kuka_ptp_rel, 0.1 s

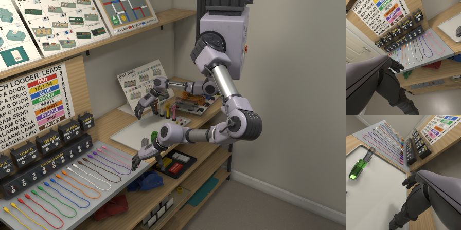R joints 3 2 91 28 -63 -58, 487 -224 105, 15 -8 -99, 65 76 3, 94, tips 15 -8 124, 25 101 125, 5 101 125, -16 101 122, -38 96 106. L joints -57 48 129 -5 -36 52, 246 376 204, 0 0 -100, -100 0 0, 96, tips 15 12 123, 26 -105 124, 5 -106 125, -16 -106 122, -40 -102 103. Torso joints 793. Base. Camera -167 1391 1060, 25 -84 -49, -96 -27 -2

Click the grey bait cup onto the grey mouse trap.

R: PTP_REL {A1 0.16, A2 0.05, A3 -0.10, A4 0.03, A5 -0.01, A6 0.00}
L: PTP_REL {A1 0.36, A2 -0.35, A3 0.08, A4 0.48, A5 -0.22, A6 -0.73}
SET_base({forward -8.0, left 12.1, turn_left 1.02})
